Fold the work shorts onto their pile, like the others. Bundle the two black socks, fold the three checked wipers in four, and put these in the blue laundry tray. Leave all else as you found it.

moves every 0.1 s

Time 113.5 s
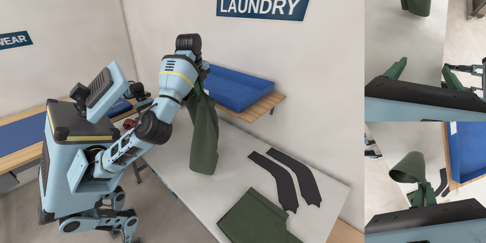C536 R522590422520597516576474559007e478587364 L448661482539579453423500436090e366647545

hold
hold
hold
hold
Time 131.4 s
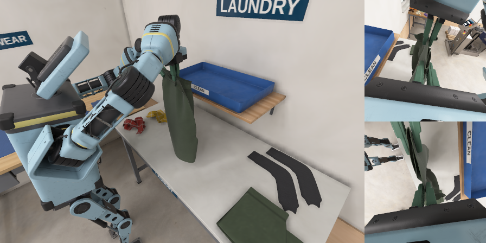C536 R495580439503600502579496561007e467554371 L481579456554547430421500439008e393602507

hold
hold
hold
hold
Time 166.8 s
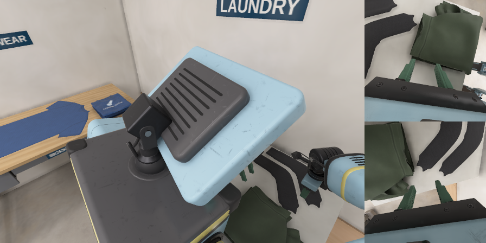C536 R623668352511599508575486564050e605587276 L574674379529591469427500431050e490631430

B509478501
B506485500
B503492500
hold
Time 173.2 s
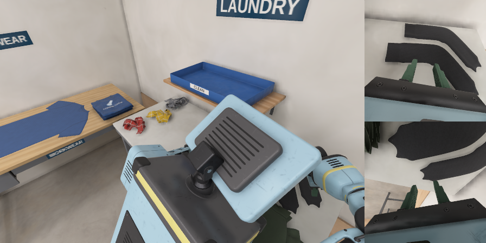C536 R644690367530595492526500597041e619619297 L609692413562571534547500412041e511682427

Re501511498 L500500500e507512503
Re501510498 Le507511503
Re500509499 L500501500e506509502
Re500507499 Le504507501
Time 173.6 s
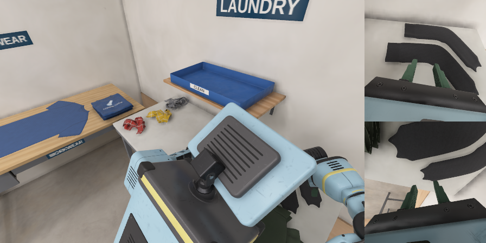C536 R644690367530595492526500597041e619623296 L609692413562570534547500412041e514687429

R500501500e500505500 Le503505501
Re500504500 L500502500
hold
hold
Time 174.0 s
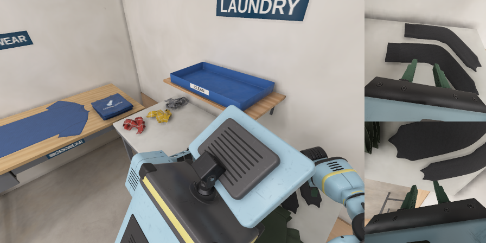C536 R644690367530595492526500597041e619625295 L609692413562571534548500412041e515688429

hold
hold
R504504504 L513504514
R508507508 L526507528500499500500
R510511511 L530510532
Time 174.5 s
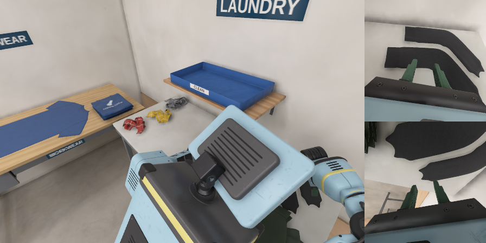C536 R645690368530595492526500597041e619626297 L613693417562571534548500412041e517687428

R511514511 L529512531500499500500
R511517509 L527513530
R511520509 L527515528500499500500
R511522510 L527517527
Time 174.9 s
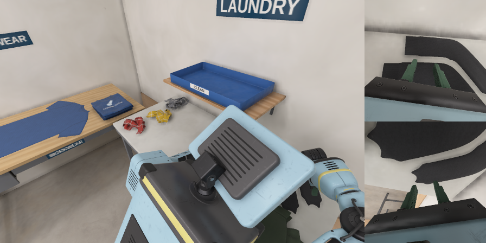C536 R650698372530595492526500597041e619632303 L627699432561571535549500413041e521684425

R512524510 L527518526500499499500
R513529509 L526521525
R512531509 L524523522
R507521506 L514515514501500500500
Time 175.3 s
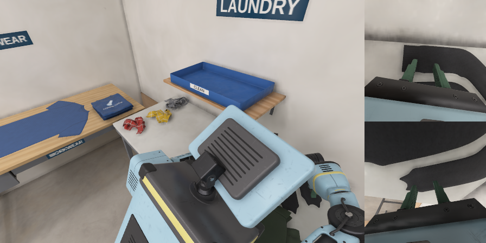C536 R656710376530595492526501597041e618640309 L638708442561571535550499413041e529681419

R502507502
L500500500
hold
hold
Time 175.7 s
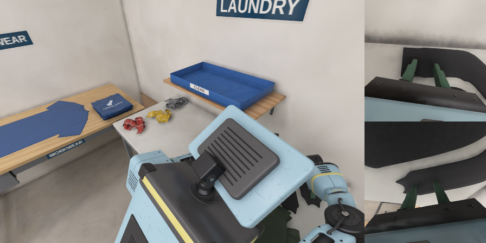C536 R656712377530595492525500597041e618642310 L639709443561571535550500413041e530680417

hold
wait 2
L499501501
hold
hold
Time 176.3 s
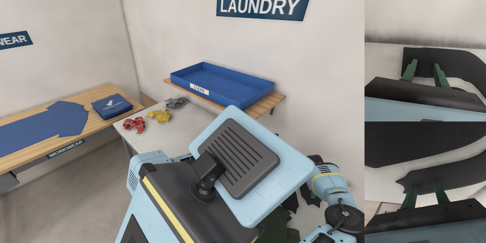C536 R656712377530595492525500597041e618642310 L639710444561571535550500413041e530681418

hold
R500501500 L501500500
R501502500 L501501500
R501503500 L502502501
R501504500
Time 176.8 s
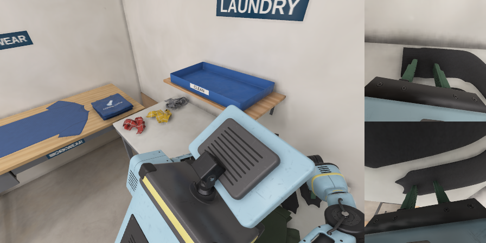C536 R657713377530595492526500597041e618642310 L640710444561571535550500413041e530680417

R501504500 L502501501
R501503500500500500497 L502502500500500500497
R501504500500500500508 L502502501
L502502501
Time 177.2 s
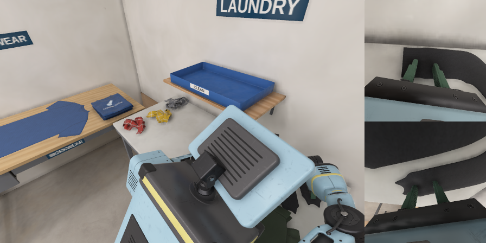C536 R657713377530595492526500597039e618643310 L640710444561571535550500413038e531680416

L502503501
hold
L501503501
hold
R501504499
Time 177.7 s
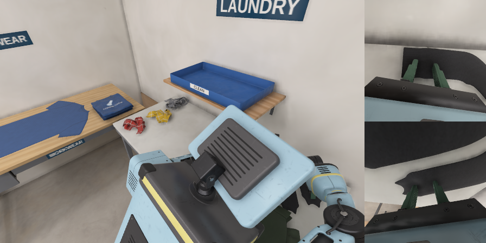C536 R657713377530595492526500597039e618643310 L641711444561571536550500413038e531680416

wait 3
L501504502
hold
hold
R501504500500500500493 L500504501500500500495
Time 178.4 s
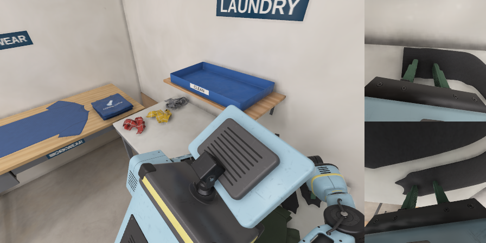C536 R657713377530595492526500597039e618643310 L641711444561571536550500413038e532679416

L501504500
R501504501500500500490 L502504499499500501494
R501504502 L502504499
R501504503500500500492 L502504499500499500494
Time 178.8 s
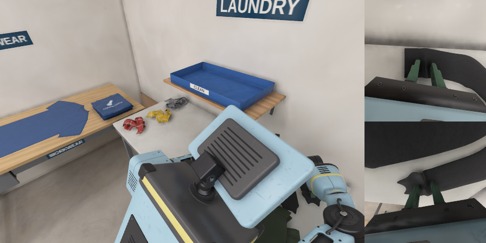C536 R657713377530595492526500597028e617643310 L641711444561571535550500413027e532679415

R501504503
R501504502500500501495 L502505499499500501494
R501504503 L502505499
R501504503500500500494 L502505499499500501494
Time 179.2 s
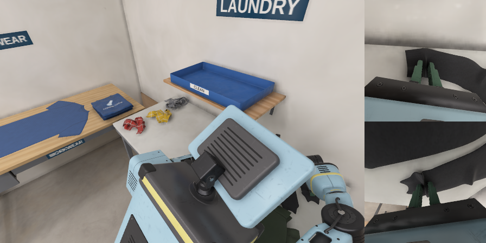C536 R657713378530595492526500597016e617643312 L642711444561571536550500414016e533679414

L502505499
R501505502500500500497 L501505499500500500497
L501505499
R501505502500500500495 L502505499499500501495
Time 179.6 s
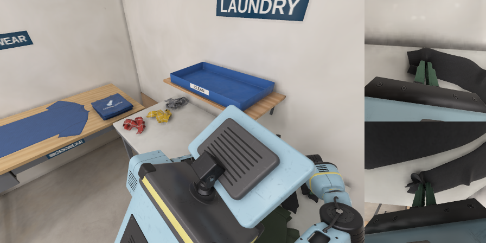C536 R658713379530595492526500597005e617644312 L643711443562570536550500413005e533679414

R501505503 L502505498
L502505499
hold
R500504501
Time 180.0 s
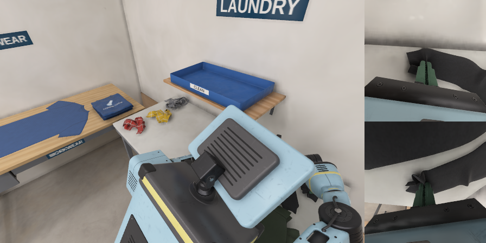C536 R658713379530595492526500597003e616644313 L643711443561570536550500413003e534678413

R500505501
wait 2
R499492501 L500492499
R498479500 L499480499
R497476499 L497476500
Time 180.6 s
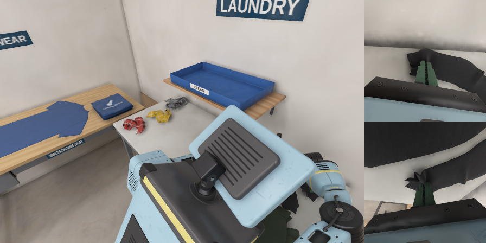C536 R658709380530595492526500597003e616642312 L643707442561571535550500413003e534677414

R494482498 L494482499
R490489496 L489489499
R485494495 L484494498
R479497494 L477498498
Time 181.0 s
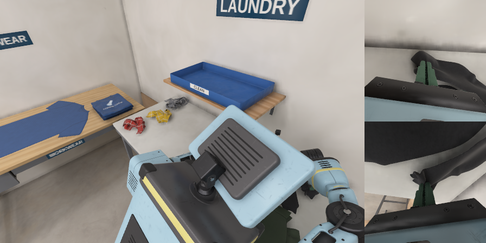C536 R653704378530595492526500597003e617637309 L638701442561571535550500414003e530678419

R474497492 L473498497
R471499491 L470499496
R472499492 L470499496
R474500493 L473500496
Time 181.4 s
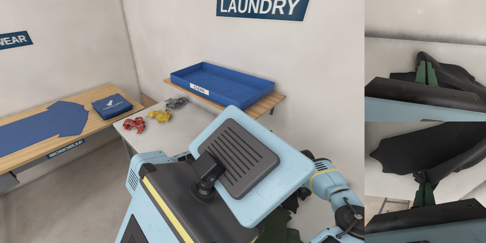C536 R641703375531595492526499597003e618633304 L626700440561571535550500414003e519686426

R477502494499500501500 L477502495e481509512
R479507496 L480508494
R481514497 L482514494
R483520498 L484520494
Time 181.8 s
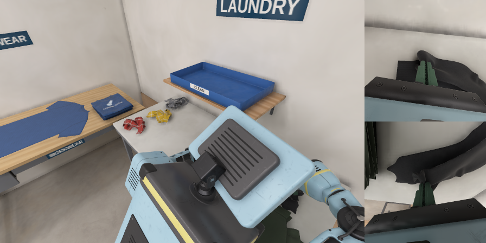C536 R632705373530595492526500597003e619633304 L617703438561571535550500414003e512691430

R485522499e499505505 L486522494
R491514499 L492514496
L498505498
hold
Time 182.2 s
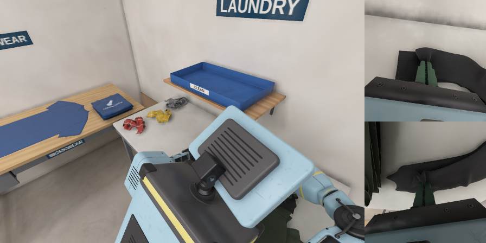C536 R627711373530595492526500597003e618634305 L613709436561571535550500414003e508695431

L500501500
hold
hold
Le499495504
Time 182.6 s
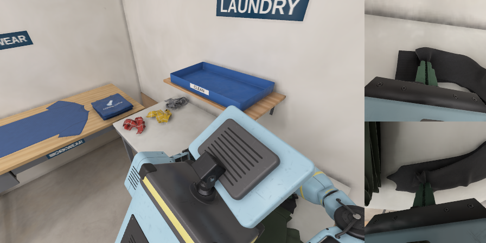C536 R627711373530595492526500597003e618634305 L613709436561571535550500414003e508695431

Le498486510
Le497479514
Le497475515
R500501500 Le498474514
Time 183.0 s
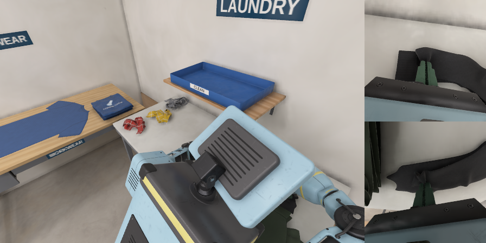C536 R627711373530595492526500597003e618634305 L613709436561571536550500414003e507687436

L500501500e499474512
Le499475510
Le500474509
L499500500500500501500e502473507
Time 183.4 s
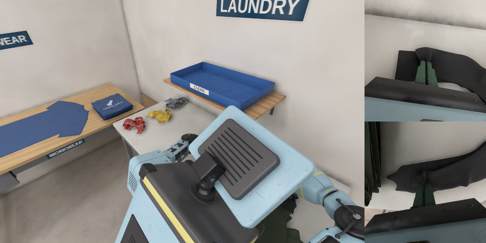C536 R627712373530595492526500597003e618634305 L613709436561570536550500414003e506676441

Le501473506
Le501473505
L500501500e501480503
hold
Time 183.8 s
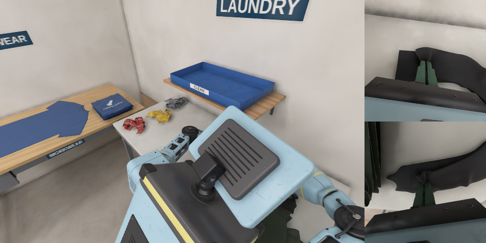C536 R627712373530595492526500597003e618634305 L613709436561571536550500414003e507665443

hold
hold
R498489507 L491485506
R497477513 L483470512
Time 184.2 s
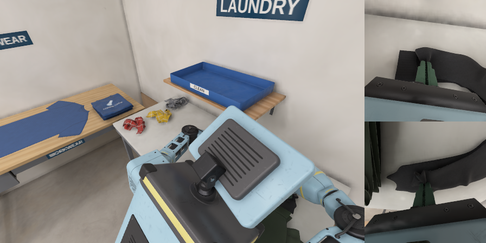C536 R627710374530595492526500597003e618634306 L612707437561571536550500414003e506664444

R495474513 L482468512
R495478509 L486477508e486487507
R498485505 L492487504e492490504
R499489501
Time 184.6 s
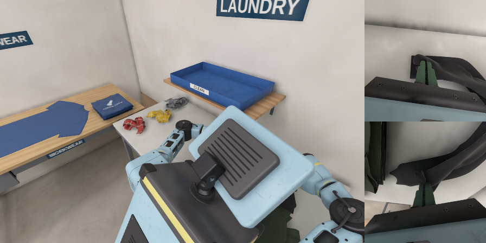C536 R626700379530595492526500597003e615630308 L605696441561571536550500414003e499658447

R499493497 L503508496
R498496493 L507517491
R498498489 L511523487
R497499485 L513523484
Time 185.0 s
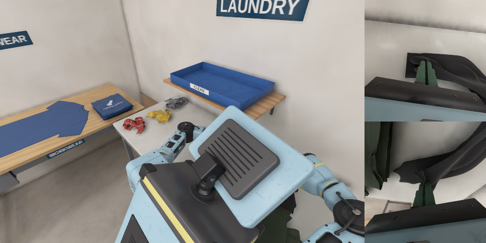C536 R625698376530595492526500597003e616628306 L608702438561571536550500414003e503661445

R495502478 L515518481
R494506474 L516512480e519506489
R496510481 L512507485e514501492
R498515493 L505503494
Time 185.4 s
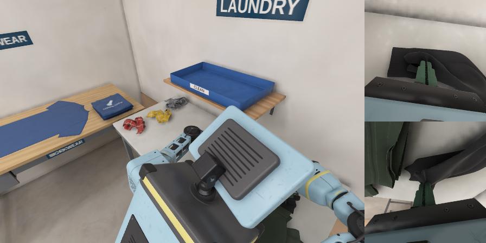C536 R623700367530595492525500597003e619628298 L614708430561571536550500414003e510664441

R501520506 L497502503
R503523514 L493501509
R505520519 L491501512
R505514521e494509518 L491500511
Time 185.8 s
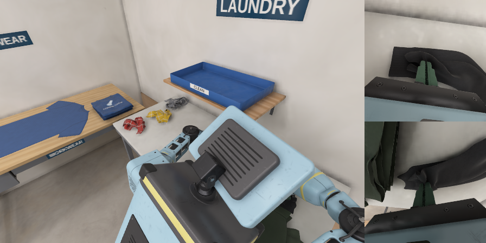C536 R624709371530595491526501597003e619633304 L612709433561571536550500414003e507665442

R503507514e495503512 L494500507
hold
hold
hold
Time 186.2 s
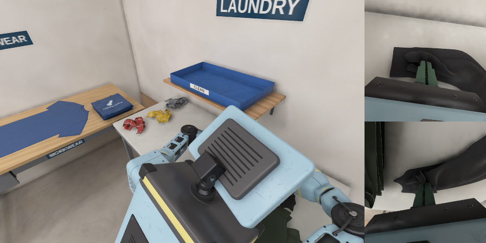C536 R625711375530595492526500597003e617634307 L610709435561571536550500414003e506664443

R500502500500500500510 L500501501500500500510
R500503499500500500517 L499502501500500500518
R499502496 L498502502
R499501494500500500513 L497501503500500500515
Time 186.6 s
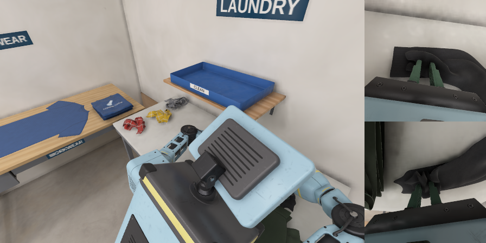C536 R624712374530595492526500597020e618634306 L610709435561571536550500414021e505665444

R499500493 L496500505
R498500492500500500512 L496500506500500500512
R498500493 L496501506
R499500494500500500505 L495500505500500500505
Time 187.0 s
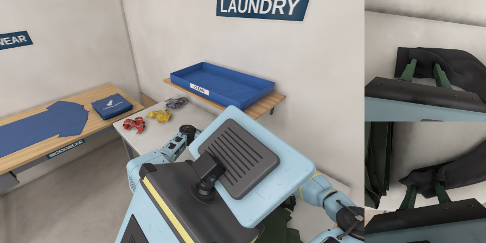C536 R624712371530595492526500597045e619634304 L608709437561571536550500414045e503665445

R499498497501503502500 L495499504499500501500
R499494500502506504500 L496498503499499502500
R500484502502508506500 L495494502499498502500
R501474504503510507500 L493489499498498502500
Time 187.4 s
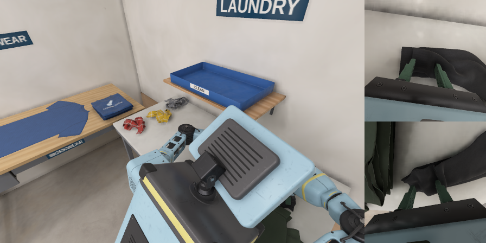C536 R623709371524597492533499594050e619633302 L606708439559572536552500414050e502664446

R501464507503510508500 L491484498498498502500
R502458509503510508500 L490481497498498503500
R503452511503511508500 L490478496499498503500e498485502
R503452511503510507500 L490479495499499503500e498484502
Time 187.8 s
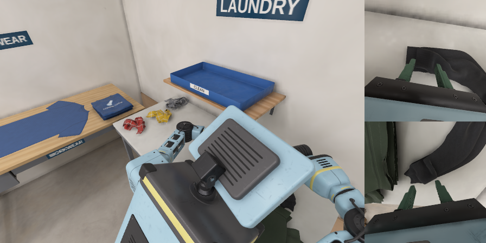C536 R624693374513599494546499589050e618628301 L602701438556575535554500416050e500659447

R502470507502505504500 L494487497499499502500
R501490502 L498496499
hold
hold
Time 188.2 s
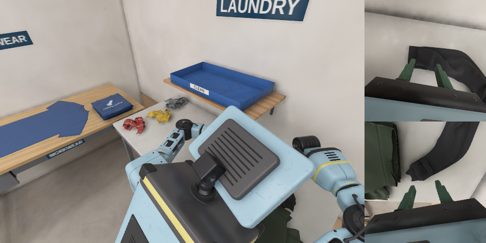C536 R626683376508600496552500585050e617626302 L600697437554577535555500416050e500657447

L500500500
hold
L499504503498499501505
L497511510494497504500
L497517515492495506504
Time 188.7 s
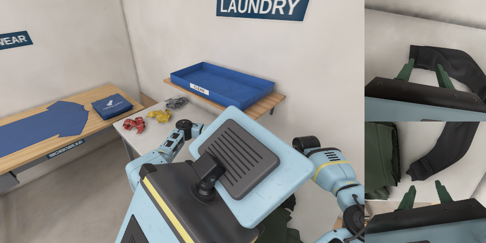C536 R625683376508600496552499585050e617626302 L600698438552578534556499417055e500657447

L500519516491495506500
L505521516493496505500
L510523518496498503500
L510518514498499501500
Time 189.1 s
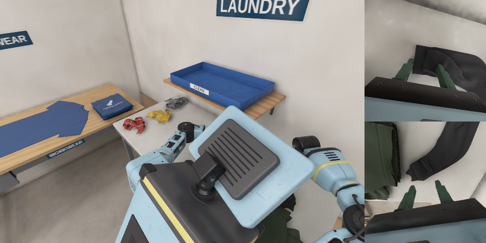C536 R625683376508600496552499585050e617626302 L602708446543586527561495421059e503661445

L504508507
hold
L500499500
hold
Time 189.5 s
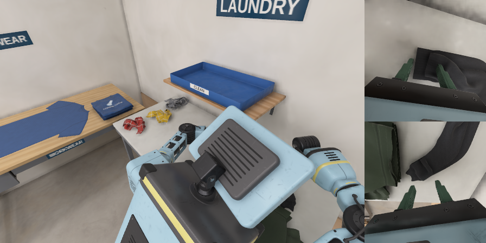C536 R625683376508600496552499585050e617626302 L603710448543586527562494422059e504662445

L501501500
L501502501
L501502501
L501503501
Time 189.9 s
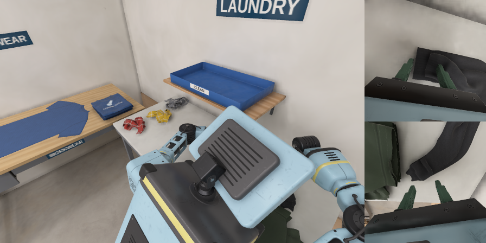C536 R625683376508600496552499585050e617626302 L603711448543586527562494422059e504663445

L501503501
L501503501
hold
L501504501
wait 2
L500503501
hold
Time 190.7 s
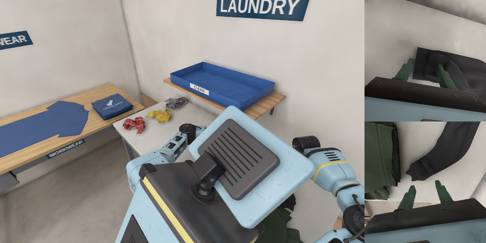C536 R625683376508600496552499585050e617626302 L603711448543586527562494422059e504663444

hold
hold
L501503500500500500493
hold
L502503499500500500493
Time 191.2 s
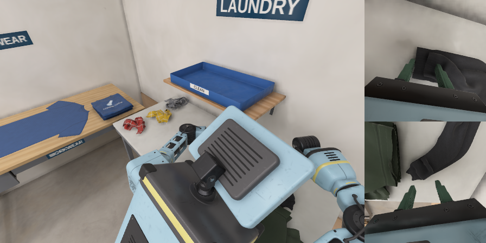C536 R625683376508600496552499585050e617626302 L604711448543586527562494422052e504663444

L502503498499500500500
L501503498499500500492
L502503498499500500500
L501503499499500500493
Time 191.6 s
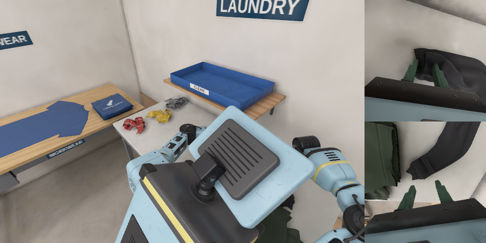C536 R625683376508600496552499585050e617626302 L604711447543586526562493422037e505663444

L501503498498500499500
L501503499498500499492
L501503498498500499500
L501503499498500499493
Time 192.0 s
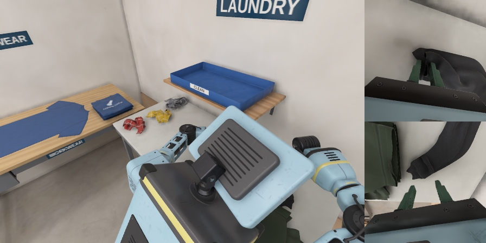C536 R625683376508600496552499585050e617626302 L605711447545586524562490422022e504664444

L501503498497500498500
L501503499498500499493
L501503499
L501504499500500500491
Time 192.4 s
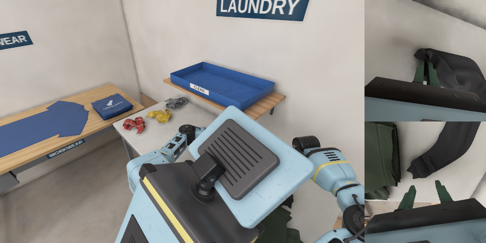C536 R625683376508600496552499585050e617626302 L605711446547586522561486422008e504664445

L502504498
hold
hold
hold
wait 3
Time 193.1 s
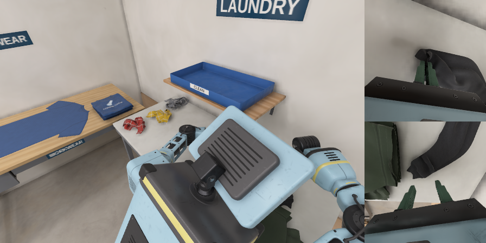C536 R625683376508600496552499585050e617626302 L606711445548585522561486422005e504665444

R499501500500494501500 L499500500
R498501499500488501500e501499498 L498497500
R498501498500485501500 L497495500
R498500498500485501500 L495493500
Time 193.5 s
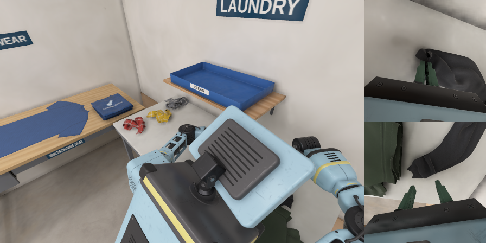C536 R625683376507600497539500592050e617626300 L605709445547585521561486422005e503664445

R498500499500485502500 L493494500
R498500499500485502500 L492495500
R498500499500485501500 L491497499499500500500
R497500498500485501500 L489498500
